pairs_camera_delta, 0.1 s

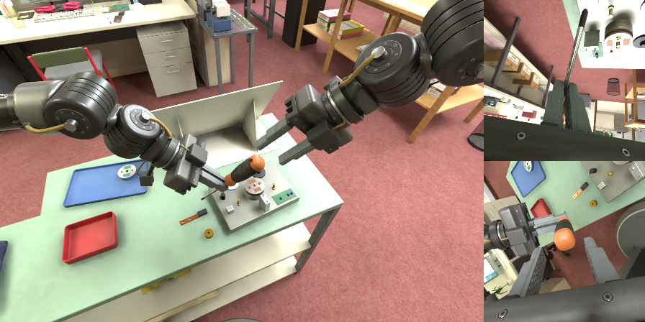R 60 -19 432, -67 47 58, 75 45 49, 50. L -43 51 516, 71 49 52, 4 -76 65, 5. Base. Camera 651, 0 -66 -76

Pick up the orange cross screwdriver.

R: position x=-19 y=+14 z=+17 rotation rx=-0.1 ry=+0.0 rz=+0.3 | L: position x=+0 y=+0 z=+0 rotation rx=+0.0 ry=+0.1 rz=+0.0 grip=-5 | base forward=+0 left=+0 turn_left=+0.0
